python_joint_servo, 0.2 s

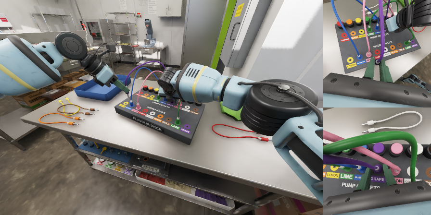R joints 128 3 -105 54 73 -70 70, 738 -59 943, 54 -15 -83, -25 -97 2, 32. L joints 128 41 -79 84 103 -71 -15, 633 157 1069, 31 -50 -81, -86 -52 -1, 14. Torso joints 370. Base. Head 0 37. Camera 214 0 1285, 80 0 -60, 0 -100 0
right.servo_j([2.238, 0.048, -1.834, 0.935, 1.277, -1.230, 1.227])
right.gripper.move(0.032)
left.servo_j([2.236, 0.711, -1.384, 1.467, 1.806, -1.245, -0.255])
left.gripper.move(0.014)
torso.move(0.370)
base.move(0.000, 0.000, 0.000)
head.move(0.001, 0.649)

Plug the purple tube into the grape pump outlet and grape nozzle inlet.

right.servo_j([2.241, 0.051, -1.833, 0.943, 1.276, -1.233, 1.232])
left.servo_j([2.236, 0.712, -1.384, 1.468, 1.806, -1.244, -0.255])
left.gripper.move(0.000)
head.move(-0.002, 0.649)
